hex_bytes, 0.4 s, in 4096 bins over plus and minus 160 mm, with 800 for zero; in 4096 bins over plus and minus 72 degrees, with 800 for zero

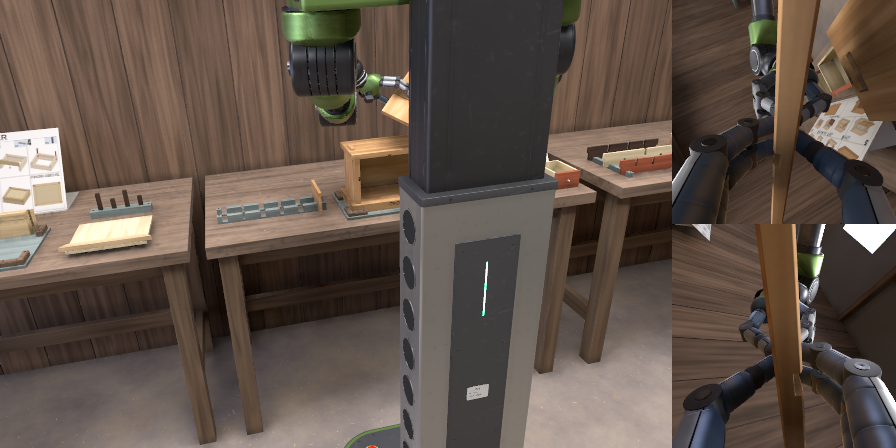R 244 362 1714, -84 -47 27, 30 -82 -49, 5, tips 0 -10 142, 12 12 145, -12 12 145. L 206 343 1725, 95 29 -9, -21 85 48, 9, tips 0 13 145, 12 -13 147, -12 -13 146. Base. Camera 1489, -2 41 91, 100 5 0

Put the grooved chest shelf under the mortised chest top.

800800800800800800FFF80080280F800800800800800800800800800800800800BEC8008AF80680077F802800781802800800800
